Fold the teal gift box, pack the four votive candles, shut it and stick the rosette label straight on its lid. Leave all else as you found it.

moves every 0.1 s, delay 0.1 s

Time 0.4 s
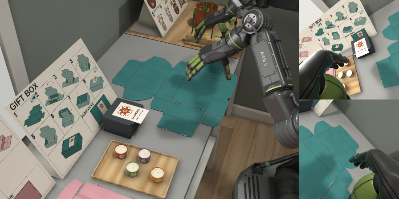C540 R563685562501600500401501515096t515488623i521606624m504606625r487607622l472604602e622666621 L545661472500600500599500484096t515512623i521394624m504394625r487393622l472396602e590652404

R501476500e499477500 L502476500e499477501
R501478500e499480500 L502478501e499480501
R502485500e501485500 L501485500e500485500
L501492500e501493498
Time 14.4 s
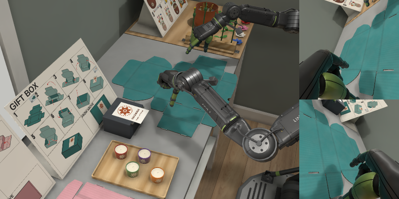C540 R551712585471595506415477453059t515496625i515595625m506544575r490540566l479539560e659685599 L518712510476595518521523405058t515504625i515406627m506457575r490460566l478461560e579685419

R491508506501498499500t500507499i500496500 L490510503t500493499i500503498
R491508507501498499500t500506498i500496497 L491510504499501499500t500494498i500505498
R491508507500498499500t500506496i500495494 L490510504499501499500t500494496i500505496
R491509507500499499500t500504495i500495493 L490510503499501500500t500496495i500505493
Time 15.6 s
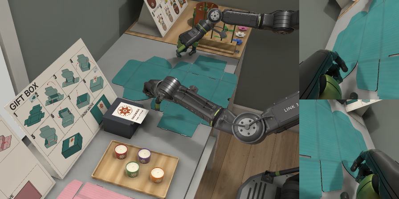C540 R539725593475597505417482447029t516516610i516577610m506543574r490540565l479539559e644682593 L506728515480597515517518403029t516483610i516423610m506457574r490460565l479461559e575684434

R501509500t499498501i499502500m500500501r500500501l500500501 L501510500t499502501i499498500m500500501r500500501l500500501
R501509500t500500499i500499498m500500501r499500500l501500500 L501510500t500501500i500500498m500500501r500499500l500500501
R501506499t501495497i500505498m500500502r500500502l500500502 L501506499t500506497i499494497m500500502r500500502
Li500497498
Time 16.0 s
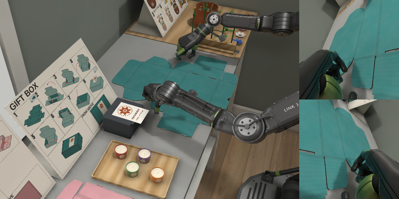C540 R539730593475597505417482448027t515518609i516575609m506543574r490540565l479539559e643684591 L506732515480597515518518403027t515482610i516425609m506457574r490460565l479461559e575685436

hold
hold
R501502500 L501503500
R501506500 L501506501500501500500
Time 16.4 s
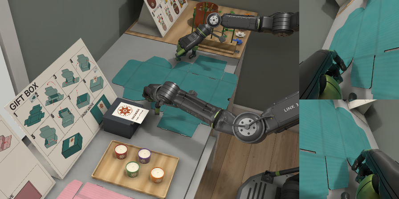C540 R539730593475597505417481448030t516515607i516578608m506543574r490540566l478539560e643684591 L506733515480597515518519403031t515485607i516421608m506457574r490460566l479461559e575685436

R501508499 L502508501
R501507500 L501506501
R501503500 L502504500
hold
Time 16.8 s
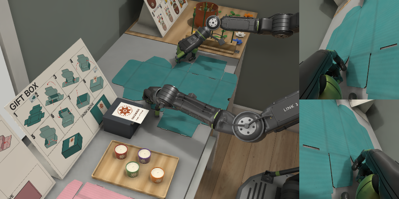C540 R539734594475597505417482448030t516515607i516578608m506543574r490540566l478539560e643685590 L506736516480597515517518403031t515485607i516421608m506457574r490460566l479461559e576686438

hold
R501499499 L501499499t501500500
hold
R501501499 L501501499
R501503499 L501503499
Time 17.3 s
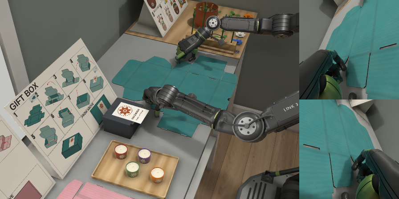C540 R539734593475597505417482448030t516515607i516578608m506543574r490540566l478539560e643685590 L506736516480597515517518403031t516484607i516421608m506457574r490460566l479461559e576686438

L501504500
Lt501501501
Rt500499500
hold
hold
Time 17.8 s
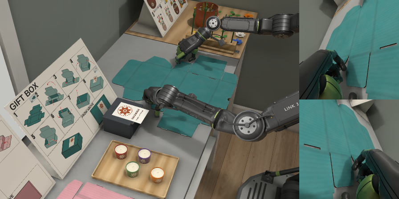C540 R539734593475597505417482448030t516516607i516578608m506543574r490540566l478539560e642685589 L506736516480597515517518403030t516484607i516421608m506457574r490460566l479461559e576686439

R500501498 L502502501
R499500497 L503501502
R499500495 L504501505
R499500493 L504501506
R499500493 L505501506
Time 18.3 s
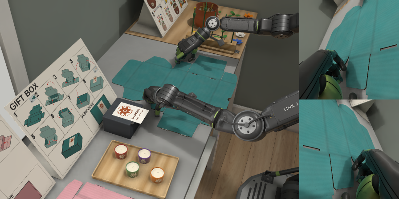C540 R538734593475597505417482448031t515515607i516578608m506543574r490540566l478539560e642685589 L506736517480597515517518403031t516485607i516421608m506457574r490460566l479461559e576686439

R499499494t501500501 L504500504
R500497496 L503498503
R501495498 L503496501
R501495498 L503496501
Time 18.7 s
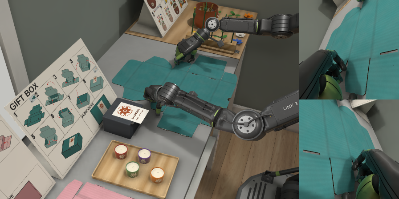C540 R538734591475597505417482448031t515515608i516578608m506543574r490540566l478539560e642685589 L507736519480597514517518403031t515485608i516421608m506457574r490460566l479461559e576686440

Rt501501499
Lt501499499
hold
B499500500
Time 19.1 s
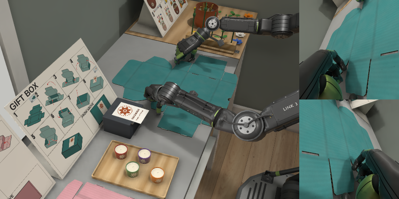C540 R538733591475597505417482447031t515515608i516578608m506543574r490540566l478539560e642685589 L507736519480597515516518403032t515486608i516421608m506457574r490460566l479461559e576686439

Rt502501499 B491500500
B477500500
Lt502498499 B468499500
Rt502501499 L508495498 B471499500
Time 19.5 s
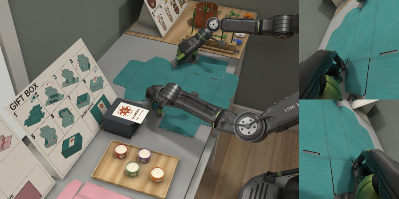C540 R540734590476597505417482448031t515515607i516578608m506543574r490540566l478539560e646685587 L510736517480597515517518403031t514485607i516421608m506457574r490460566l479461559e580686437

B483500500
B490505501
R491505501499500499500t501501499 B486514504
B478521506
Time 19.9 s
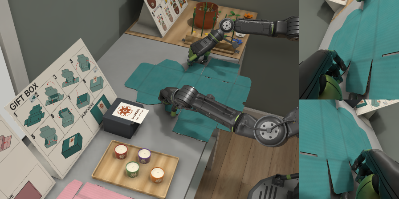C540 R551732585475597505417481447031t516515607i516578608m506543574r490540566l478539560e654685583 L521735512479597515516518403031t516485607i516421608m506457574r490460566l479461559e588686433

R502494491 B476522507
B483515505
hold
hold
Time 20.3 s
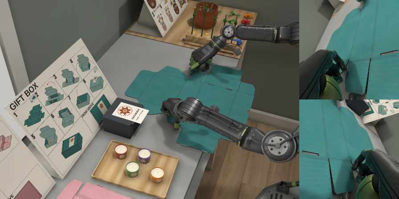C540 R553732570475597505418482445030t516516607i516578608m506543574r490540566l478539560e657685572 L524735496479597515518519404030t516484607i516421608m506457574r490460566l479461559e594686420

hold
hold
L503497499501500500500t502499499
hold
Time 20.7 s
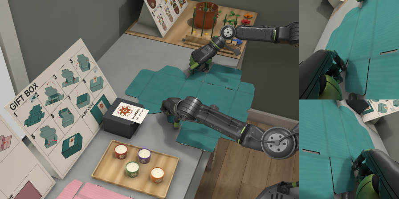C540 R552734573476597504418482446030t516516607i516578608m506543574r490540566l478539560e657685572 L523736500480597514518518403031t516485607i516421608m506457574r490460566l479461559e594686421

hold
hold
hold
Rt502500500 L501498503
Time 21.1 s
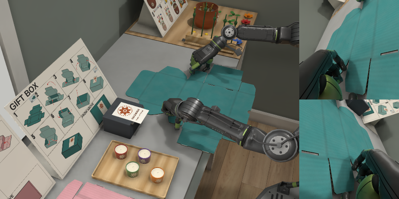C540 R553733571475597505418482446030t516516607i516578608m506543574r490540566l478539560e657685572 L524736498479597515518518403031t516485607i516421608m506457574r490460566l479461559e594686420

hold
hold
R496486494 L504486507
R492476490t502501499 L505475513
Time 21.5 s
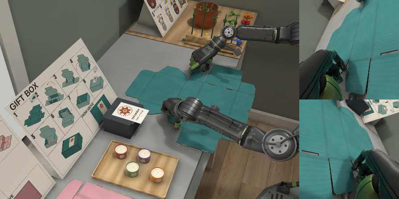C540 R553733572475597505418482446031t516515607i516578608m506543574r490540566l478539560e657685572 L523736499480597515518518403031t516485607i516421608m506457574r490460566l479461559e594686420

R489471484500501501500 L507471519
R490476478499502500500 L510476522501499499500
R488481473499504501500t505503498 L512481527502496499500t505498499
R486489470498506501500t505503498 L512489531502494499500
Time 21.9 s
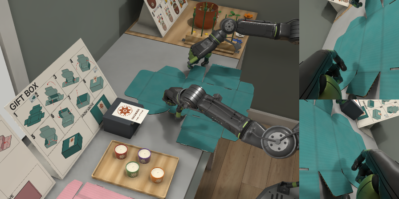C540 R550722568475597505417482447032t514514608i516578608m506543574r490540566l478539560e655682572 L525724503479597514519518404032t513486607i516421608m506457574r490460566l479461559e592683421

R485498469498508501500t505503499 L512498533502492499500
R485507471498510501500 L511507531502490498500t506501500
R487516476498510501500t501499500 L509516525502490498500
R490522482499509501500t499497501 L507523519502491499500t503504501
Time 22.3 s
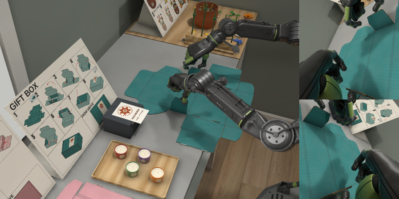C540 R545717557474597505413480455027t519518606i516578608m506543574r490540566l478539560e651682568 L529719515478597515528521406027t516481606i516421608m506457574r490460566l479461559e592684428

R494520487499506502500t499498500 L505521513502494501500t500503501
R500519491500504501500t499498500 L506519507501496501500t499502501
R502519496500502501500t498498500 L504519502t498502500
R501517498 L502517500t498501500
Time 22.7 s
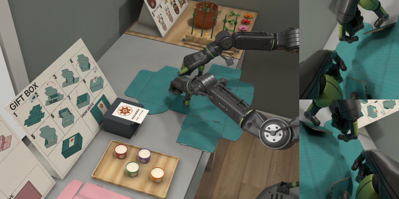C540 R540727550475597506408479466029t518517607i516579608m506543574r490540566l478539560e650687562 L532729522479597514539522410031t519485607i516421608m506457574r490460566l479461559e596688433

R501511500 L500511499t498501500
Rt499499500 Lt498501500
R501500500
Lt498500500
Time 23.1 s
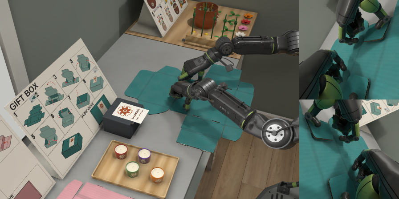C540 R541732549474597506408478466030t516516607i516579608m506543574r490540566l478539560e650688560 L532734523478597514539522411031t517485607i516421608m506457574r490460566l479461559e597689434

R501497501 L500498499
R503481503 L501483498500502500500
R505463506500501500500 L503464496500504501500t499504505i499495508
R511453508500502501500 L511456495499507501500t499509510i499493510
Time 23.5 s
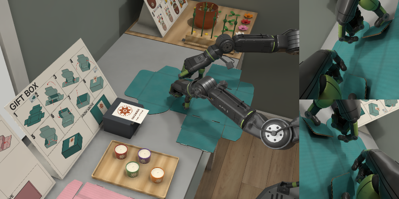C540 R541727550475597506408478466031t516515607i516579608m506543574r490540566l478539560e650687562 L532729522479597514538522410032t515485607i516421608m506457574r490460566l479461559e597689433

R519455506499504501500 L518462494497510500500t500505507i499496506
R532472497498506501500 L522478495496512497500t501506509i500491510
R543491485497508502500 L524495497494513494500t501504507i500497506
R549503478496508502500 L523506499493513493500t499510507i501491506
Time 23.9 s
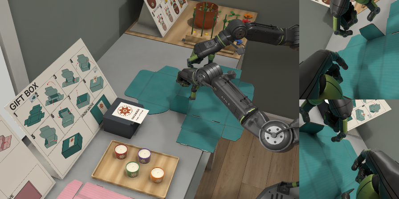C540 R552712551473596506407476473031t516515607i516579608m506543574r490540566l478539560e657687569 L540717520483598513524517404046t515494619i514409623m506457574r490460566l479461559e593685428

R550507476496508502500 L520510499493511493500t499504504i500498502
R549509476496508502500 L519513499494510493500t500510501i500490500
R550509475496508502500 L519514499494510494500t501504500i500497500
R550509474496508502500 L517513498494509494500t501510498i501491498
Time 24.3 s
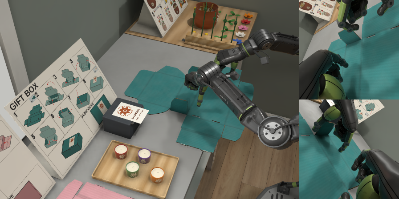C540 R573715541470595504405471486031t516515607i516579608m506543574r490540566l478539560e676698569 L549723519494600505508505400060t515504625i515402625m506457574r490460566l479461559e593684430

R549509474496508503500 L515513498495508495500t500505499i500496499
R549510475497508502500 L510514499497505497500t500506499i500495499
R547512476497508502500 L505515499
R535522480497506502500 L501515499i500499500
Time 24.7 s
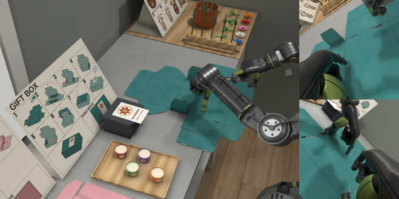C540 R594719530467594503406467500031t516515607i516579608m506543574r490540566l478539560e695707563 L554729519500600499499499400071t515512623i515395624m506457574r490460566l479461559e593684433

R521533485498503501500 L500515499500500500500
R508539491 L500515500
R500538495e508503491 L500514500
R491524500e495502497 L501514498
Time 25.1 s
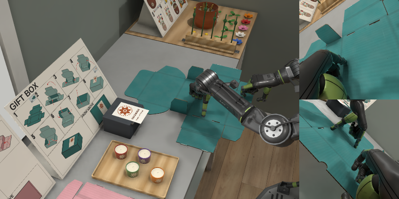C540 R602731525466594502406466505031t516515607i516579608m506543574r490540566l478539560e710710554 L554733519500600500498500400073t515513623i515395624m506457574r490460566l479461559e594685434

R483508505e486501501 L501514498t500498501i500499500
R479500507e481501502 L500514498497500499500t500497501
R481500506e482501502 Li501498499
R488500504e489500501 Lt500496501
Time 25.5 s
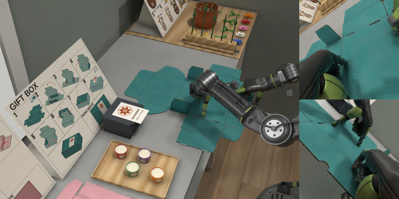C540 R595737527466594502406466505031t516515607i516578608m506543574r490540566l478539560e705711554 L554734519500600501498501400073t515515622i515396624m506457574r490460566l479461559e595686434

Re496500500 Lt500495502i501497499
R499500501 Lt500494502i501496499
hold
Lt500493502i501496499
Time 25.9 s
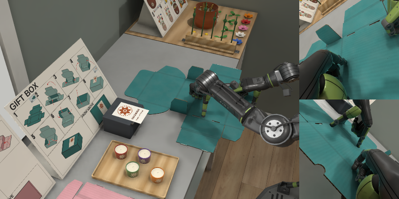C540 R593737527466594502406466505031t516515607i516578608m506543574r490540566l478539560e703711554 L554734519500600501498501400074t515514622i515395624m506457574r490460566l479461559e595686434

hold
R499501501
R498502501 Lt499493502
hold
hold
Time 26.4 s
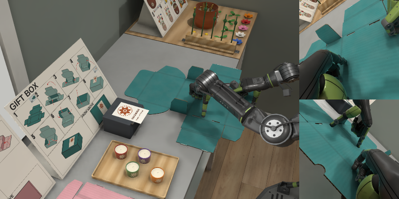C540 R593737527465594502406465505031t516515607i516578607m506543574r490540566l478539560e703711554 L554734519500600500498500400073t515514622i515394624m506457574r490460566l479461559e594686434

R498487505 Lt499492502
R496473509500499499500i499501501
R489467511t500501500
R483468509 Lt499492502
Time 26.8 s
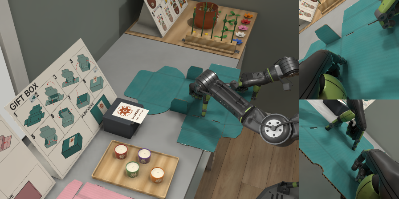C540 R592731529466594502406466504032t517514608i516579608m506543574r490540566l478539560e701710557 L554734519500600500499500400073t516513622i514394623m506457574r490460566l479461559e594685435

R477472509
R472478510 Lt498491502
R468487512t499503498e470491507 Lt497491502i503498500
R466495513e471491505 Li504499500
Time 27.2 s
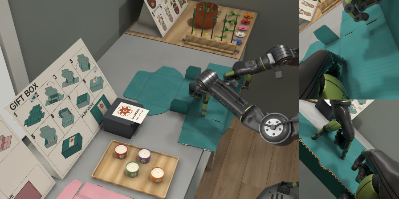C540 R583721534466594501406466504033t517514608i516579608m506543574r490540566l478539560e690708560 L554734519499600499499499400073t517512623i513393623m506457574r490460566l479461559e594685435

R468504512e476494502 Lt497492502
R472509511t498504498 Lt496494501i505501501
R483507507 Lt496495500
R496502503t498502499 Li506502502
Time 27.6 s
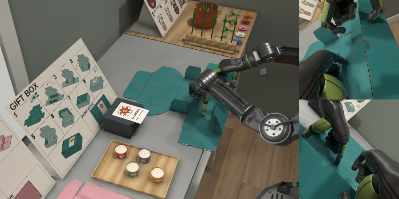C540 R571723538466594501406466504030t516516607i516579608m506543574r490540566l478539560e680705562 L554734519500600499500499400073t516512623i513392622m506457574r490460566l479461559e594685435

R514496502t498501499
R530493504 Lt494495501i505503502
R537497504t499499500 Li505503502
R538505505 Li505504502
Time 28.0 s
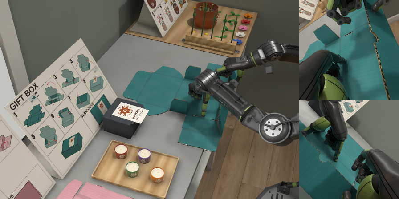C540 R579720539466594501406466504028t515518606i516579608m506543574r490540566l478539560e685705564 L553734519500600499500499400073t517513622i515393623m506457574r490460566l479461559e594685435

R535512508t500498500
R530514513500499499500t501498500 Lt493493501
R523513521500497497500t501498501 Lt493494501
R515509527500497496500 Li505504502
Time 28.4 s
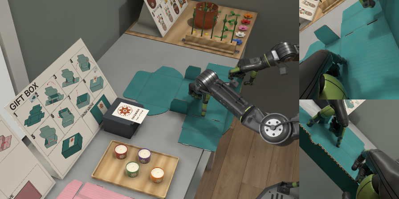C540 R593725544467594501406467503030t515516607i516579608m506543574r490540566l478539560e701704568 L554734520500600500500500400073t516513622i515393623m506457574r490460566l479461559e594685435

R507505520
hold
Lt493494500
hold
